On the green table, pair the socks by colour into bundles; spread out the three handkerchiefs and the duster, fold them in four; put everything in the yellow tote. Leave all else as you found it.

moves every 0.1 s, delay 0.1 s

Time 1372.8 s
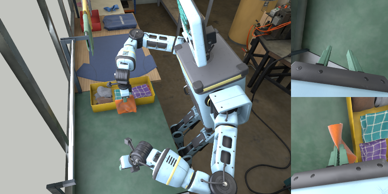C549 R473739451500600501477500597004e489673525 L481736342464593510590531531044e572687305

R495509521
R495509521e505501517
R495508521
R495508521
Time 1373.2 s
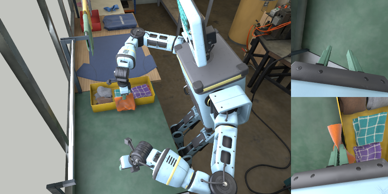C549 R471744460500600500476500597004e491675533 L481736342464593510590531531044e572687305

R495508521
R496509521
R496509520
R495510520
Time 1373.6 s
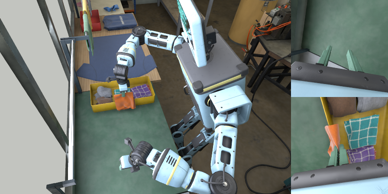C549 R469747469500600500476500597004e494676540 L481736342464593510590531531044e572688305

R495511520
R495513519
R496513518
R496513519e506502510
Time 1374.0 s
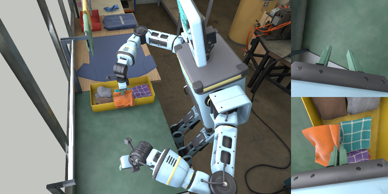C549 R467752477500600500476500597004e497679546 L481736342464593510590531531044e572688305

R496513519
R495513518
R496514518
R495512518
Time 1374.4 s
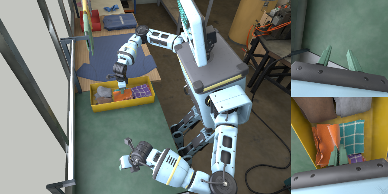C549 R465758485500600500476500597004e499681551 L481736342464593510590531531044e572687305

R496511517
R497511515
R497508512
R498506509
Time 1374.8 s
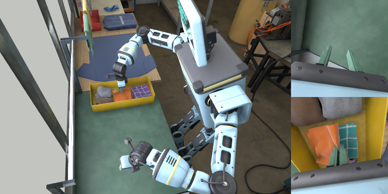C549 R463763492500600500476500597004e502683554 L481736342464593510590531531044e572687305

R499503504501499500500
R500501501
hold
R500500500
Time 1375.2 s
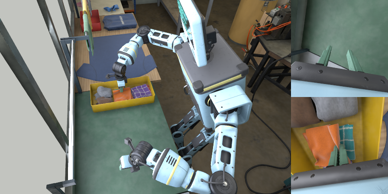C549 R462764495500600500475500597004e502684555 L481736342464593510590531531044e572687305

R500500501500500500510
R499501503500500500508
R499503506500500500524
R499503508
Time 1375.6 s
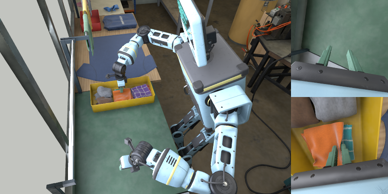C549 R462765496500600501476499597012e502684556 L481736342464593510590531531044e572687305

R499500508500500500515
R499491505
R499482502e502489504
R500474501
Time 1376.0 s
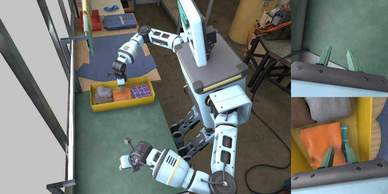C549 R461763498500600500476500597032e504684557 L481736342464593510590531531044e572687305

R501469500500500499510
R502469498500499498500
R504472497500498497508
R506474495501498497500
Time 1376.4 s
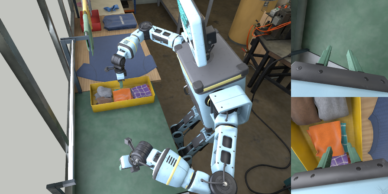C549 R462750498501600500475500597049e505678559 L481736342464593510590531531044e572687305

R507474493501498497507
R507474492501498496500e498487497
R507474493501497496506e497486495
R507474493501497496500e498488496
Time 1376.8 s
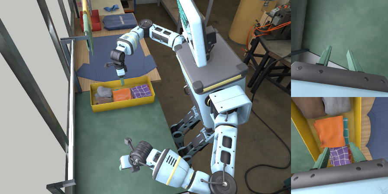C549 R465740496506600502472500596057e504673558 L481736342464593510590531531044e572688305

R507474493501497496507e497489494
R506474493501497496500e497489494
R506475493501497496505
R507477493501497496500
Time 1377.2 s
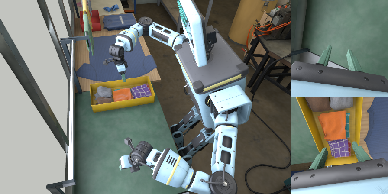C549 R468727493512599504467500594075e503668556 L481736342464593510590531531044e572687305

R506479494501497497500
R504484496501498498500
R503489497501499498500
R501494498
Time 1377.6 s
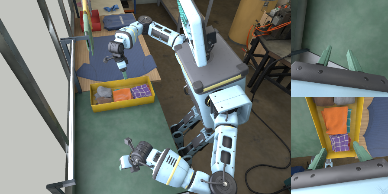C549 R470719490515599506464500593075e502665553 L481736342464593510590531531044e572687305

R500498499500500500503
hold
hold
hold
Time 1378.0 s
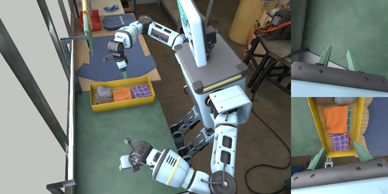C549 R470718490516599506463500593078e501664553 L481736342464593510590531531044e572687305

hold
hold
hold
hold
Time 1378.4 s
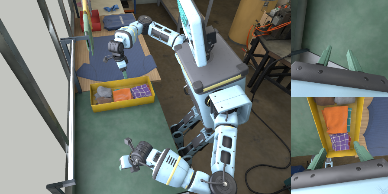C549 R470718490516599506463500593078e501664553 L481736342464593510590531531044e572687305

hold
hold
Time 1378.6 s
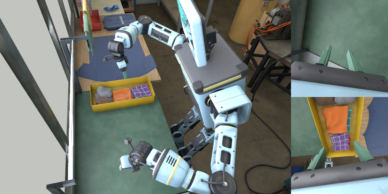C549 R470718490516599506464500593078e501664553 L481736342464593510590531531044e572687305

hold
hold
hold
hold
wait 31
done
